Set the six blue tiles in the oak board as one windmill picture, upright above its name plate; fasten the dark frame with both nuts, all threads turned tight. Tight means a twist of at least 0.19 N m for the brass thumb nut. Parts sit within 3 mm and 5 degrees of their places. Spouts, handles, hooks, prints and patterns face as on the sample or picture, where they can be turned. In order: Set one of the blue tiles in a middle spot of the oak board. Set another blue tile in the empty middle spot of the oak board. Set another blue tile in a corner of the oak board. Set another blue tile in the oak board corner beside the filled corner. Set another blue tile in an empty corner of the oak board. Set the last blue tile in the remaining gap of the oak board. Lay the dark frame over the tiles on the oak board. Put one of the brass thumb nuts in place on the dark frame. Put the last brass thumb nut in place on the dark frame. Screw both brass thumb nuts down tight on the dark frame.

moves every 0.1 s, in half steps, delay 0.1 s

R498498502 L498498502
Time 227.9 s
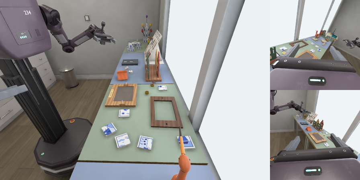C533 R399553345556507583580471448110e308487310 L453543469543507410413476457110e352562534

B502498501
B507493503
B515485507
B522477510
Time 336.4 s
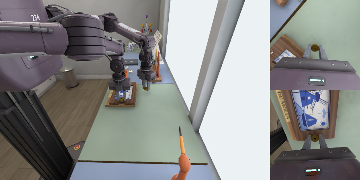C533 R477610396500600500600500494027e468513329 L513610426500600500570499428026e459516468

L431476543500456500500
L422490551500454500500
L418498552500454500500
L418498552500454502500
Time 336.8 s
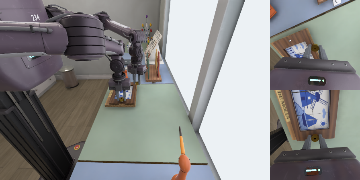C533 R477610396500600500600500494027e468513329 L498606436501600500589499455026e446514480

L422500549500454502500
L433502543500458500500
L451502530500468500500
L469500518500478500500
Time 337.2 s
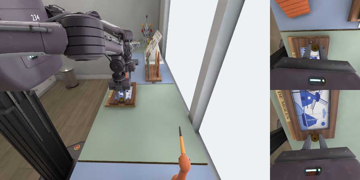C533 R477610396500600500600500494027e468513329 L482607447500600500599500487026e429513489

L485498507500488500500
hold
hold
hold
hold
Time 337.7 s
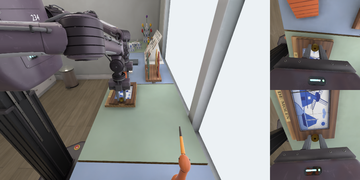C533 R477610396500600500600500494027e468513329 L480607448500600500600500495026e425512490

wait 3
L498502498
L496506501
L496506501
L498506498
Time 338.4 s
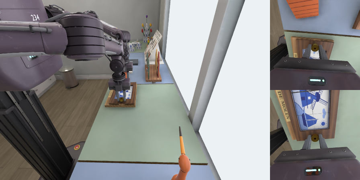C533 R477610396500600500600500494027e468513329 L480608449500600500600500495026e425512490

L498506498
L498504498
L498502498
L498504498
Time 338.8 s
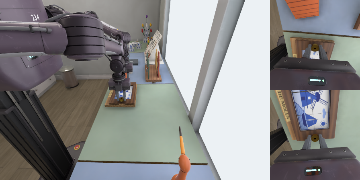C533 R477610396500600500600500494027e468513329 L479609449500600500600500495026e425513490

L498504498
L498502498
L498504498
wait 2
R499498496500544500500 L498504498500536500490
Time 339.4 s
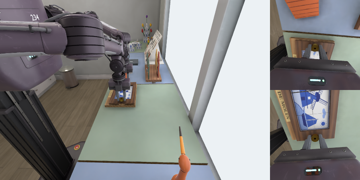C533 R477610396500600500600500494027e468513329 L479610449500600500600500495026e425513490

R499498496500588500500 L498504498500570500500
R499500496500604500500 L498504498502580500500
R499500496500604500500e500514498 L498504498502582500500e506494497
R499500496500604500500e500500498 L497504496500584500500
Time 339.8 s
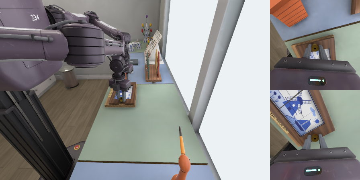C533 R477610396500600500583500444027e468518327 L480610449500600500589500455026e426513490

R499500496500604500500e500498500 L497504496500584500500
R499500496500606500500e499502504 L497504496500584500500
R499500496500606498500e498504502 L497504496500582500500
R499500496500604500500e499504504 L497504496500582500500
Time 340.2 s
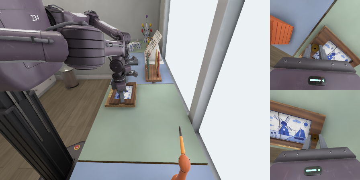C533 R477610396500600500517500401027e468518327 L480610449500600500545500411026e426512490

R499500496500604500500e499506504 L498504498500584500500
R499500496500604500500e499500506 L498504498500584500500
R499500496500604500500e499500506 L498504498500582500500
R499500496500604500500e500498502 L498502498500582500500
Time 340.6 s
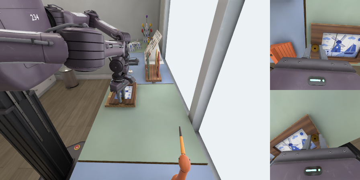C533 R477610396500600500441500419027e468519326 L480610449500600500484500401026e426511490

R499500496500606500500e501496504 L498502498500582500500
R497500496498606500500e498502509 L498502498500582500500
R497500496498604500500e497498507 L498502498500584500500
R497500496500604500500 L498502498500584500500
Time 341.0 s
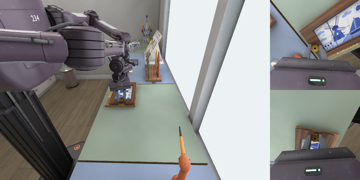C533 R477610396500600500401500487027e468519327 L480610449500600500429500429026e426511490

R497500496500604500500e499502504 L498502498500582500500
R497500496500606500500e499498506 L498502498500582500500
R498500498500606500500e499498504 L498502498500584500500
R498500498500604500500 L498502498500584500500
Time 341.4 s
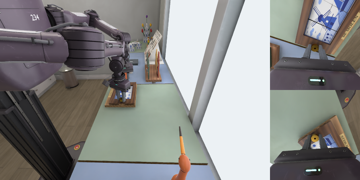C533 R477610396500600500422500562027e468519327 L479610449500600500401500485026e427511490

R498500498500596500500 L498502498500576500500
R500500498500560500500 L498502498500546500500
L498502498500518500500
hold
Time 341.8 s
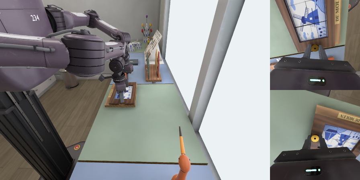C533 R477611396500600500476500597027e468522326 L479610449500600500406500535026e427511490

R499500496500500500500
hold
R497500496500498500510 L498502498500498500510
R497500496500484500507 L498502498500484500508
R497500496500464500500 L498502498500464500500
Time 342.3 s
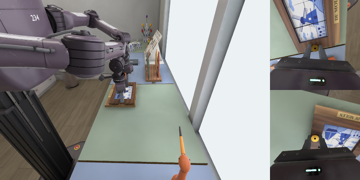C533 R477611396500600500477500597027e468522326 L479610449500600500407500537026e427511490

R499500496500432500500e502476510 L498502498500434500500
R498498498500404500500 L498502498500406500500
R498496500500394500500 L500502498500394500500
R498498500500394500500 L500498500500392500500
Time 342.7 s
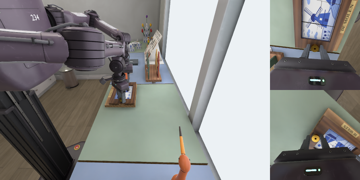C533 R477611396500600500434500575034e468518327 L479611448500600500401500490034e427511490

R498498498500392500500e499466514 L498498500502390500500
R498498498500392500500 L498498498502390500500
R498498498500392500500 L497498496500392498500
R498500498500392500500e495464517 L498498498500392498500e502496500
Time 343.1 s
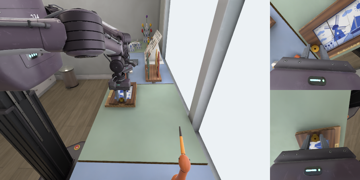C533 R477611396500600500400500502034e468511329 L480611449500600500441500419034e427512490

R498498498500392500500e497472515 L498498500500392500500
R500498498500392500500e498488509 L500496498500392500500
R500498498500392500500e499500504 L498498498500392500500
R498500498500392500500e502504502 L498500498500392500500
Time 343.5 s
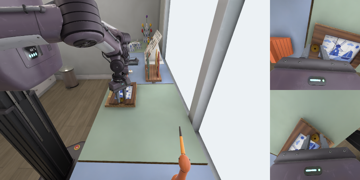C533 R477611396500600500431500427034e468505331 L480611449500600500520500402034e426512490

R498498498502392500500e502504498 L498498498500392500500
R500498498502392500500e500500500 L498498498500392500500
R498500498500392500500e497502507 L498498498500392500500
R498500498500392500500e497502507 L498498500500392500500
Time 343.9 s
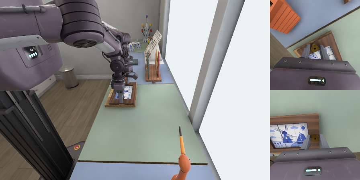C533 R477611396500600500507500400034e468505331 L480611449500600500586500449034e426512490

R498498498500392500500e499502504 L498498500500392500500
R498498498500392498500e499502504 L498498498500392500500
R498498498500392500500e499504504 L497498496500392500500
R498498498500392500500e499502504 L498498498500392500500
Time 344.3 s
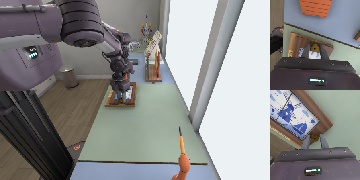C533 R477611396500600500579500438034e468505332 L479611449500600500596500529034e426512490

R498498498500392500500e499502504 L498498498500392500500
R498500498500392500500e499504504 L498498498500392500500
R498500498500392500500e499502504 L498498498500392500500
R498498498500392500500e499502504 L498498498500392500500
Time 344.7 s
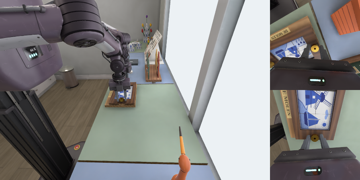C533 R477611396500600500599500517034e468505332 L479611449500600500543500590034e426513490

R498498498500392500500e500504502 L497498496500392500500
R498498498500398500485 L497500496500398500484
R497498496500424500500e497492507 L498500498500424500500
R498498498500458500500 L500498500500458500500
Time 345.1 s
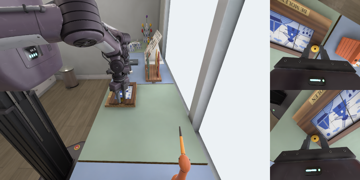C533 R477611396500600500556500583034e467504332 L479611448500600500464500593034e426513490

R498500498500496502500 L498498498500496500500
R498498498500528500500 L498498498500528500500
R498498498502566500500 L498498498500564500500
R498498498502594500500 L498498498500594500500
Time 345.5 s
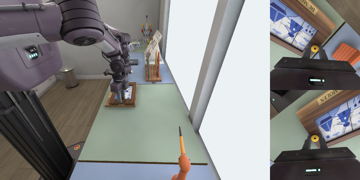C533 R477611396500600499549501587026e467505332 L479611449500600500456500590027e426513490

R498498498500606500500 L498498498500606500500
R498498498500608500490 L498498498500608500500
R498498498500608500500 L498498498500610500500
R500498498500608500500 L498498498500610500500
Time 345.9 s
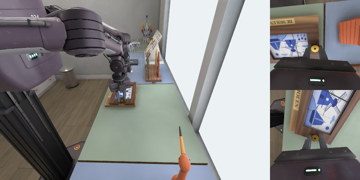C533 R477611396500600500596500528026e468512329 L479611449500600500531500595027e426514490

R500498498500608500500 L498498498500608500500e506494499
R500498498500608500500 L498498498500608500500
R500500498500610500500e498510498 L498498498500608500500
R500500498500610500500e499498506 L500498498500608500500
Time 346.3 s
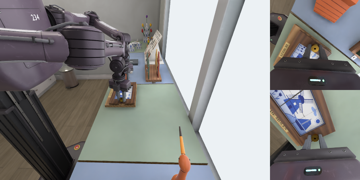C533 R477611396500600500586500448026e468519327 L479611449500600500592500540027e426513490

R500500498500608500500e499502504 L500498498500608500500
R500500498500608500500e499498504 L500498498500608500500
R500500498500608500500e499500504 L500498498500610500500
R499500496500608498500e499504504 L500498498500610500500
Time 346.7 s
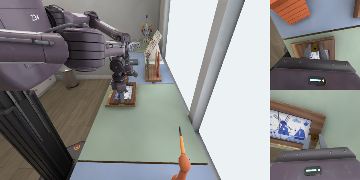C533 R477611396500600500519500402026e468519327 L479611449500600500591500460027e426512490

R499500496500608500500e500500502 L500498498500608500500
R497500496500608500500e499502506 L498498498500608500500
R497500496500608500500e499498504 L498498498500608500500
R497500496500608500500e499500504 L498498498500608500500
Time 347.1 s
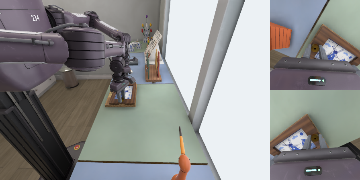C533 R477611396500600500440500420026e468519327 L480611449500600500531500405027e426512490

R497500496498608500500e498502509 L498498498500608500500
R497500494500608500500e499502506 L498498498500608500500
R497500494500608500500e499504506 L498498498500610500500
R497500494498608500500e498498509 L498498498500610500500
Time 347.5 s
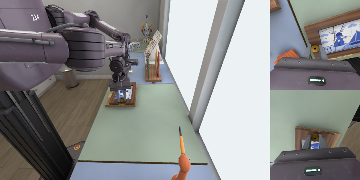C533 R477611396500600500400500491026e468519326 L480611449500600500451500413027e427512490

R495500497500610500500e499500506 L498498498500608500500
R495500497500610500500e499502504 L498498498500608500500
R495500497500608500500 L498498498500608500500
R495500497500600500500 L498498498500600500500
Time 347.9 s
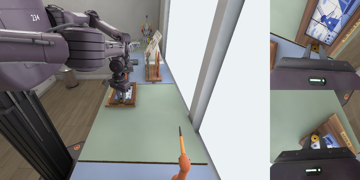C533 R477611396500600500427500568026e468519327 L479611449500600500402500478027e427511490

R495500497500562502500 L498498498500562500500
L498498498500522500500
R495500497500502500500
hold
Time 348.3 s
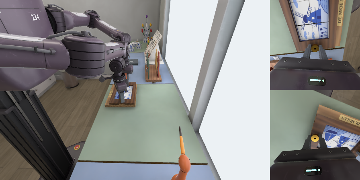C533 R477611396500600500466500594026e468523326 L479611448500600500404500526027e427511490

hold
R495500497500484500510 L498498498500484500510
R495500497500464500508e501484508 L498498498500464500507
R495500497500432500500 L498498498500434500500
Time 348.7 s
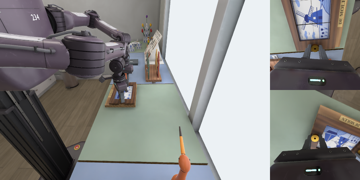C533 R477611396500600500459500591026e468522326 L479611448500600500402500518027e427511490

R495500497500404500500 L498498498500406500500
R497500496498392500500 L498498498500394500500
R498498498500390500500 L500498498500392500500
R498498500500390500500e499462514 L500498500500392500500e504498499
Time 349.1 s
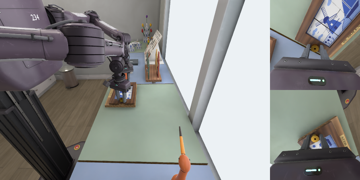C533 R477611396500600500414500552034e468517327 L479611448500600500409500459034e427512490

R498498498500392500500 L500498498500392498500
R498496498500392500500 L500498498500392498500
R498498498500392500500 L496498499500390500500
R500498498500392500500 L498498498500390502500
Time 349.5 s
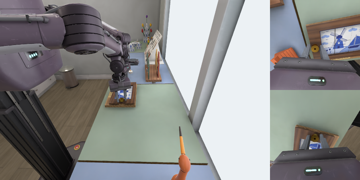C533 R477611396500600500408500461034e468509330 L480611449500600500479500402034e426512490

R500498498500392500500e499488508 L498498498500392500500
R500498498502394500500e498498502 L498498498500394500500e504498499
R498498498502392500500e500502500 L498498498500392500500
R498498498500392500500e501502504 L500498498500392500500
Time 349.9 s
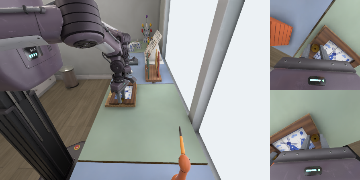C533 R477611396500600500466500406034e468505331 L480611449500600499558500419034e426512490

R498500498500392500500e497502507 L498500498500392500500
R500498498500392498500e499500504 L496498501500392500500
R498498498500392498500e499502504 L498498500500392500500
R496500499500392500500e499504504 L498498498500392502500
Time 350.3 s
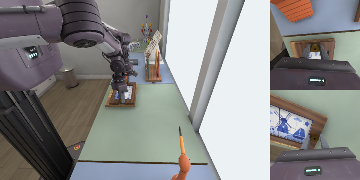C533 R477611396500600500547500412034e468505331 L479611449500600500599500488034e426512490

R498498498500392502500e500506502 L497498496500392502500
R500498498500392500500e499500504 L497498496500392500500
R498500498502392500500e498502502 L498498498502390500500
R496498499500392500500e500506502 L498498498500392500500
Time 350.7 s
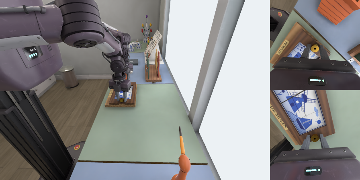C533 R477611396500600500597500475034e468505331 L479611449500600500575500566034e426513490

R498498498500394500500e501500504 L500498498500392500500
R498498498500394500500e501498504 L498498498500392500500
R498498498500392500500e499502504 L498498498500392500500
R498500498500392500500 L498498498500392500500
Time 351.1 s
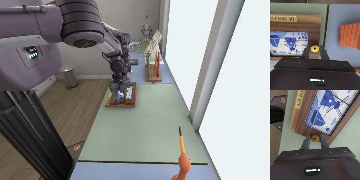C533 R477611396500600500584500554034e468505331 L479611449500600500502500600034e426513490

R498498498500398500484e496480511 L498498498500398500485
R498496498500424500500 L498498498500424500500
R497498496500458500500e497498507 L500498498500458500500
R498498498500496500500e503520495 L498498498500496500500
